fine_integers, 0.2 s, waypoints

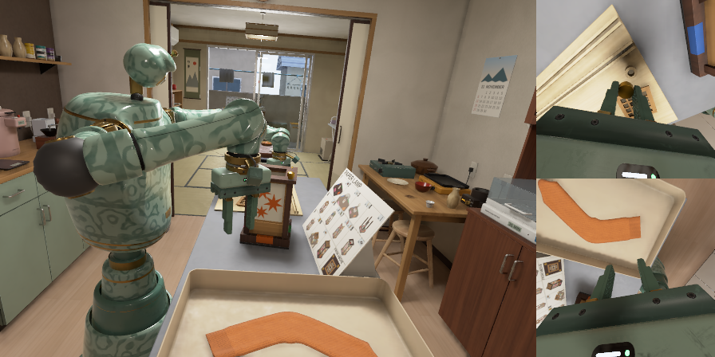R 419 -418 1120, 0 0 -100, -86 -51 0, 40. L 549 320 969, 0 0 -100, -74 -67 0, 24. Base. Camera 444 -992 1405, 5 95 -30, 100 -2 7
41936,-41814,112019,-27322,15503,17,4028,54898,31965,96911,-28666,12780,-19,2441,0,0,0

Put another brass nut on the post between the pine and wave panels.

41933,-41828,112019,-27318,15500,16,4028,55375,29569,99874,-30705,6530,-20,1457,-1,6,1
